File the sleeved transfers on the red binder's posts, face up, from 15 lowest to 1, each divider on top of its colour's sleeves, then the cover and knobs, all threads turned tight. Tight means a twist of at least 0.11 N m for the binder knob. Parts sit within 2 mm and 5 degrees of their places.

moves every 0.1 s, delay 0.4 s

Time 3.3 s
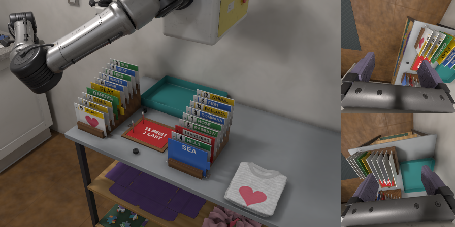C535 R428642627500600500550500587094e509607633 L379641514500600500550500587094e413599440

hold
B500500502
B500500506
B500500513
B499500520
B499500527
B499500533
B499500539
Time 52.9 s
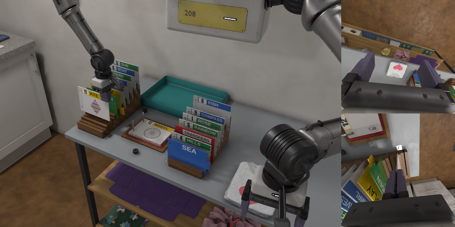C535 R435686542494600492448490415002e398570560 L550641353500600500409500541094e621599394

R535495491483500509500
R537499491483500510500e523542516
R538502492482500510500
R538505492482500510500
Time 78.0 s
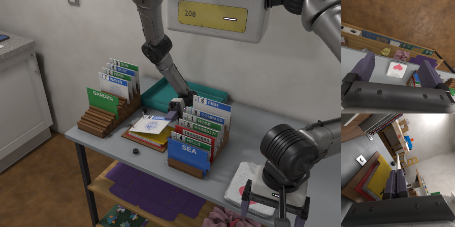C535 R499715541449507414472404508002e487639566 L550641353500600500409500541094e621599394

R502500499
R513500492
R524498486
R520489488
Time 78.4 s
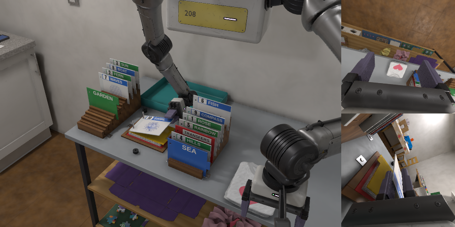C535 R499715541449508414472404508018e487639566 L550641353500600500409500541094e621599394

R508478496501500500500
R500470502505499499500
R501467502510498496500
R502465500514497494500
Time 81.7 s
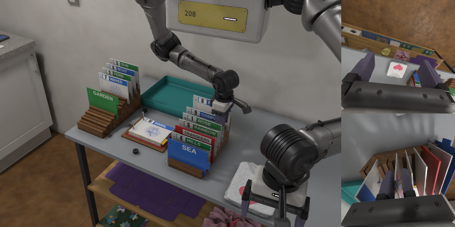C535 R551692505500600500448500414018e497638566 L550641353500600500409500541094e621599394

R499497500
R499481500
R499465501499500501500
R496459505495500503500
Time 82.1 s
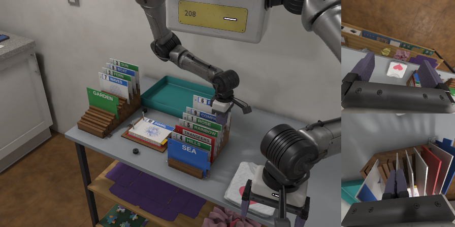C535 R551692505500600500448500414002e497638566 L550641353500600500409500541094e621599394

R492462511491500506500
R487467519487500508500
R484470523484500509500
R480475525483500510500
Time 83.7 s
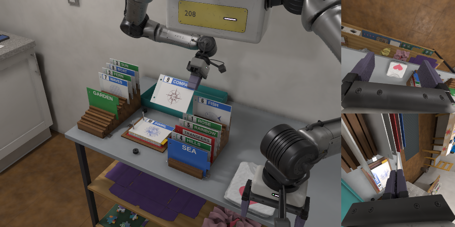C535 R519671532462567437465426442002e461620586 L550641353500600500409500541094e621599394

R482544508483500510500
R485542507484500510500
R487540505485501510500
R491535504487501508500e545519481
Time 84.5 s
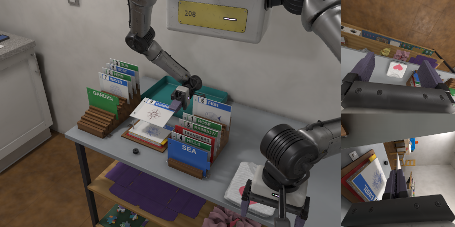C535 R502705540449515416492401487002e477635572 L550641353500600500409500541094e621599394

hold
hold
hold
R500501500
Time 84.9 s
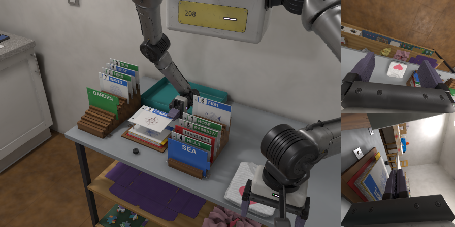C535 R501712541448507415497400494002e486638567 L550641353500600500409500541094e621599394

R500502499499500499500
R500501499498500497500
R499499499496500494500
R498500500495501490500
R498501500494501488500
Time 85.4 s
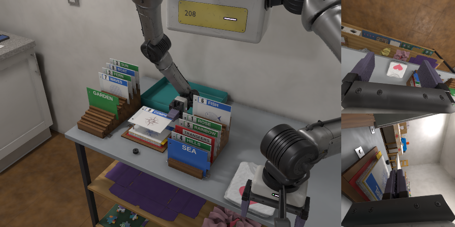C535 R501713541448507415497400494002e487639566 L550641353500600500409500541094e621599394

R498501500494501488500
R497501501494501490500
R498501501496501493500
R499501501498500496500
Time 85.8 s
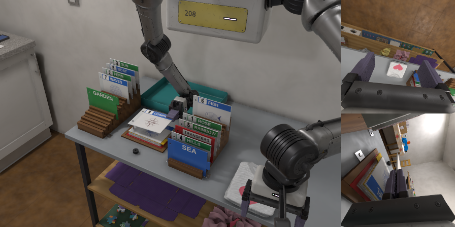C535 R500713540448508415486401500002e486639566 L550641353500600500409500541094e621599394

R500501501499500498500
hold
hold
hold
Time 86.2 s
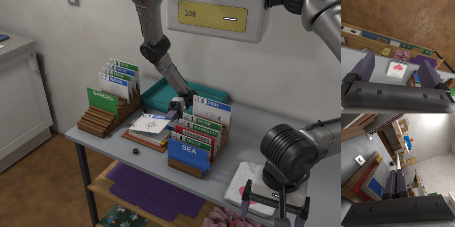C535 R499714541448508415473404508002e485639566 L550641353500600500409500541094e621599394

hold
hold
hold
hold
R501499500500500500516
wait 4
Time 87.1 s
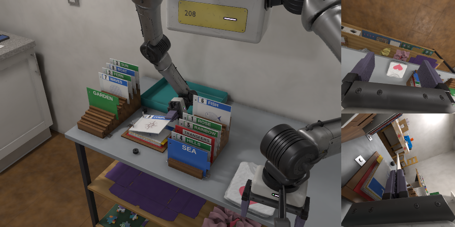C535 R499714541448508415472404508002e486639566 L550641353500600500409500541094e621599394

hold
R507500496
R520500489
R524494486
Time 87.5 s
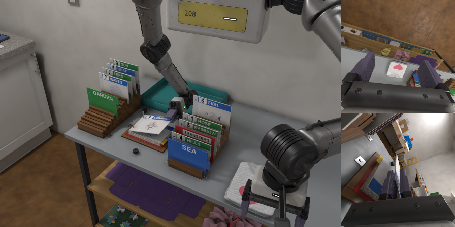C535 R499714541448508415472404508018e486639566 L550641353500600500409500541094e621599394

R515483492
R502476500502500499500e477486524
R497475504504499498500e474482529
R496477506506499497500
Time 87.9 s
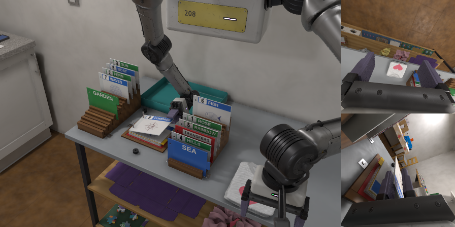C535 R505713538448508415472404508018e489639565 L550641353500600500409500541094e621599394

R495479507509498497500
R493481510511498496500
R491484512513498495500
R490485514515497494500
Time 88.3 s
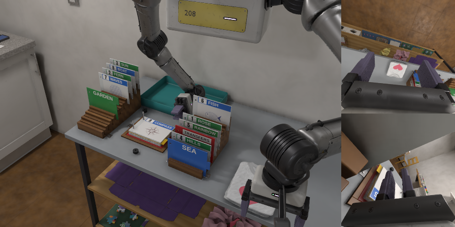C535 R506704537449512415470405504018e478633575 L550641353500600500409500541094e621599394

R488486516516497493500
R487487517516497493500
R487489518517497493500e464479506
R486490519517497493500e464479502
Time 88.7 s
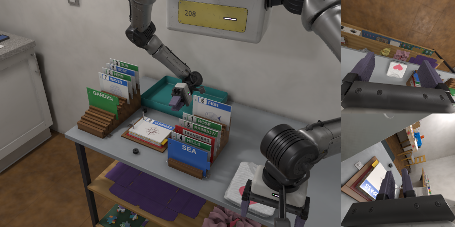C535 R503696542453531417463408487018e465623584 L550641353500600500409500541094e621599394

R484490520517497493500
R483491522518497493500
R481492522518497493500
R480493523518497492500
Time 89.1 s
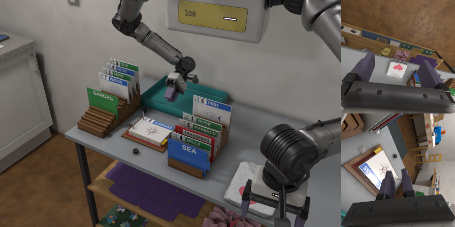C535 R498691549461555426455419463018e450614588 L550641353500600500409500541094e621599394

R479493523518497492500
R478494524518497493500
R477495524518497493500
R477496524518497493500
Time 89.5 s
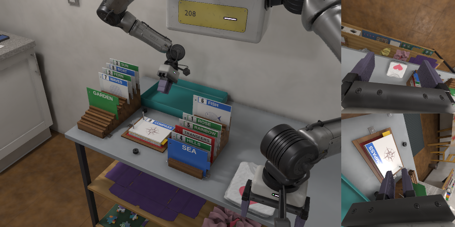C535 R490687559471576442449437442018e436602588 L550641353500600500409500541094e621599394

R475496524517497493500
R475496523516497493500
R473497523515497494500
R472498522514498495500
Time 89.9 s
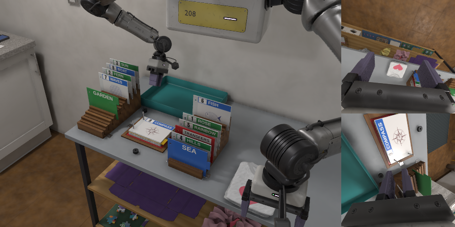C535 R481685569483592464446461426018e422592583 L550641353500600500409500541094e621599394

R472499521512498495500
R472499520510498496500
R473499518508499497500
R480500513505499498500
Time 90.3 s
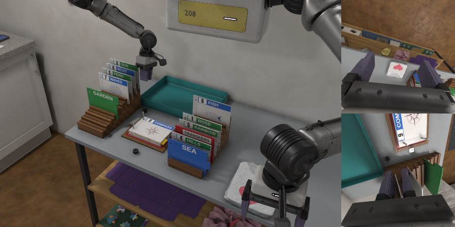C535 R470683579494599486446484417018e412582577 L550641353500600500409500541094e621599394

R491500505
R499500501501500500500
hold
hold
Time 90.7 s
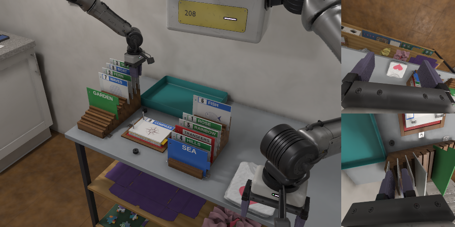C535 R459683588500600499448499415018e406576572 L550641353500600500409500541094e621599394

R500500500500500500482
hold
hold
hold
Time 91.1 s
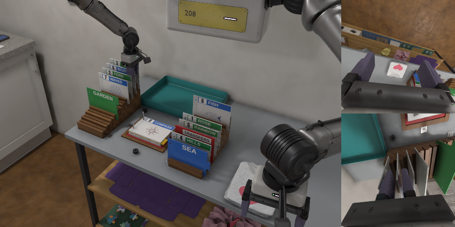C535 R458683588500600500448500415018e406576572 L550641353500600500409500541094e621599394

hold
hold
hold
hold
R500490500
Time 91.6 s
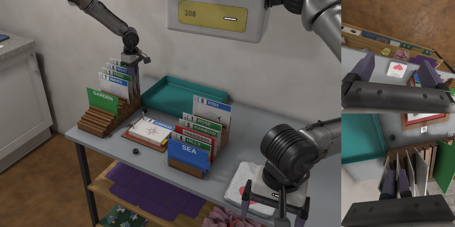C535 R458683588500600500448500415003e406576572 L550641353500600500409500541094e621599394

R500473500
R503460500497500502500
R510456500493500504500
R518458500489500506500
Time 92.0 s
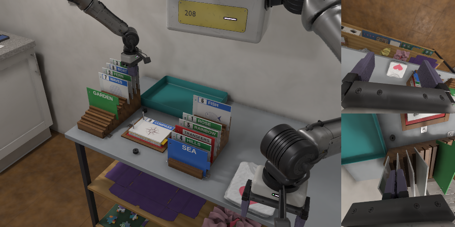C535 R458682588500600500448500415002e405575571 L551641353500600500409500541094e621599394

R523462498486500508500
R527469495484500509500e514515518
R530476491482500510500
R530487484482500510500
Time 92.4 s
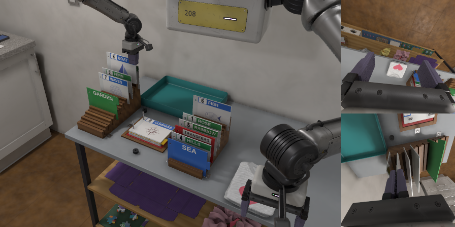C535 R462664588495600492449490415002e403568569 L550641353500600500409500541094e621599394

R529496480482500510500
R527507475482500511500
R526516472483500510500
R525525468483500510500
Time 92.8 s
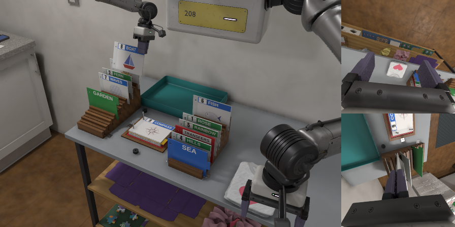C535 R473653584481593468452463420002e411576578 L550641353500600500409500541094e621599394

R522531466483500510500
R521535466483500510500
R519539467483500510500
R518542469483500510500
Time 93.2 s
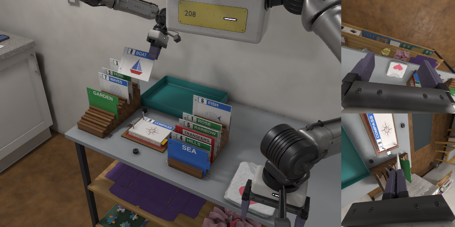C535 R484660572468578446460437433002e426590588 L550641353500600500409500541094e621599394

R516544471483500510500
R514545473483500509500
R513547474483500509500
R512547477484500510500
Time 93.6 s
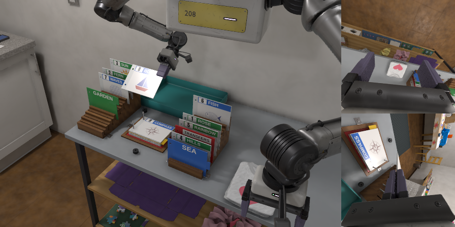C535 R492676558457556429471417452002e443607589 L550641353500600500409500541094e621599394

R511545480484500510500
R508540484486500509500
R506534487488500508500
R504526492492500505500
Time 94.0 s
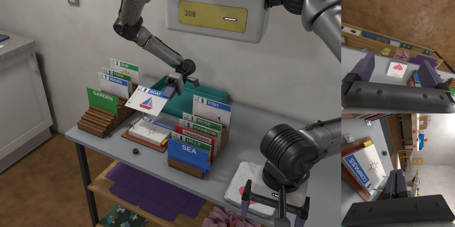C535 R498696547451529418485404476002e463625582 L550641353500600500409500541094e621599394

R502517497
R499509501
hold
hold
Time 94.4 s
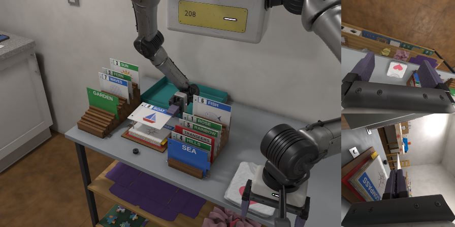C535 R501710540449507414496400494002e483638569 L550641353500600500409500541094e621599394

hold
R500501500498500498500
R499502500496501495500
R499503499494501492500
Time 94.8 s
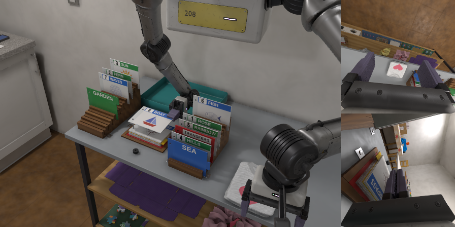C535 R501713541449507415496400494002e486639567 L550641353500600500409500541094e621599394

R498503500493501490500
R497502501493501490500
R498502502494501491500
R499502501496500493500
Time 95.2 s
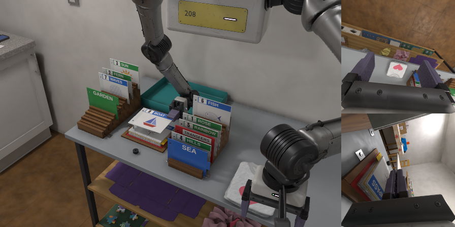C535 R501713540448506415489401500002e488639565 L550641353500600500409500541094e621599394

R499501501497500496500
hold
hold
R500500500
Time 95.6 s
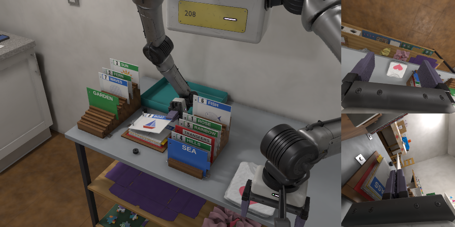C535 R500714541448505415477403508002e489640564 L550641353500600500409500541094e621599394

hold
R500500500500500500516
hold
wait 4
R502500499
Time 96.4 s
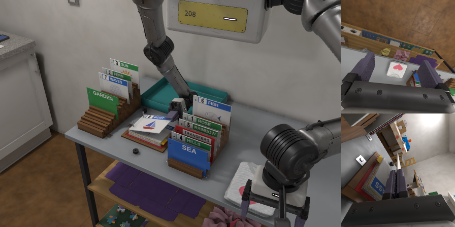C535 R500714541448505415475404510002e489640564 L550641353500600500409500541094e621599394

R513500492
R524498486
R521489488
R509479495501500499500e479489522
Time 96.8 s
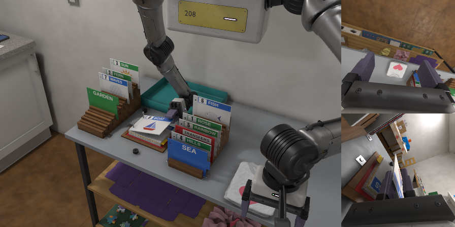C535 R500714541448504415475404510018e490640564 L550641353500600500409500541094e621599394

R496474503503500499500e470483532
R493473504504499499500e467481530
R491474504506498498500
R488476506508498496500
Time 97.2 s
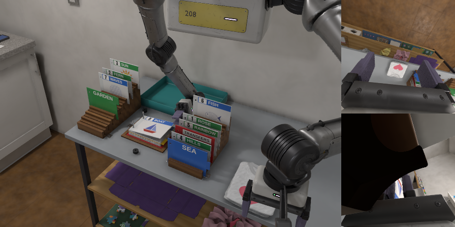C535 R507710536448505415475404509018e488638566 L551641353500600500409500541094e621599394

R484477509510498495500
R482478509512498495500
R480479510513498495500
R479480512514498495500
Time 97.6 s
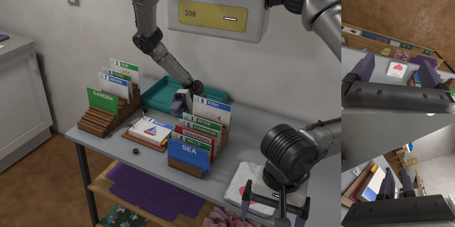C535 R503699538450515415471404500018e474630578 L550641353500600500409500541094e621599394

R478482513515498494500
R477483513516497493500e456473503
R475484514516497493500e455472498
R474485515517497493500e457470496
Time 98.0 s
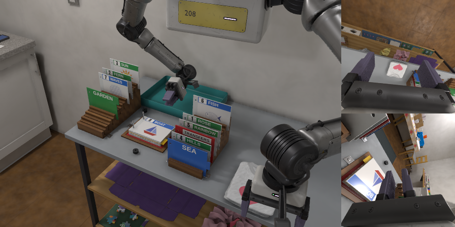C535 R495690543454535418463409481018e456618586 L550641353500600500409500541094e621599394

R475487517518498493500
R474488517518498493500
R474490517517497493500
R474491517517497492500
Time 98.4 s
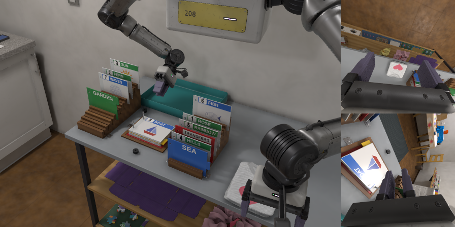C535 R485683549463559428455421458018e438606587 L550641353500600500409500541094e621599394

R474493517518497492500
R474495518518497493500
R475498517517498493500
R477500517517498493500
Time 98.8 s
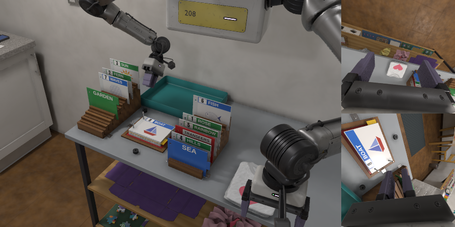C535 R474679557473579445449440438018e422592583 L550641353500600500409500541094e621599394

R477503517517498493500
R478505517516497494500
R480509516514497494500
R483512515513498495500
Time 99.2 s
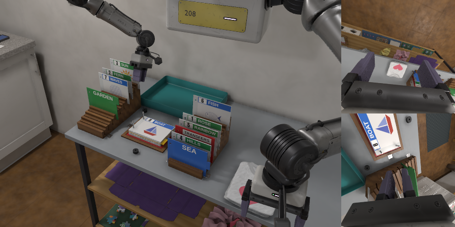C535 R464677564484593467446464424018e410580575 L550641353500600500409500541094e621599394

R485516513511499495500
R486518510510499496500
R488518507508499497500
R491515505506499498500
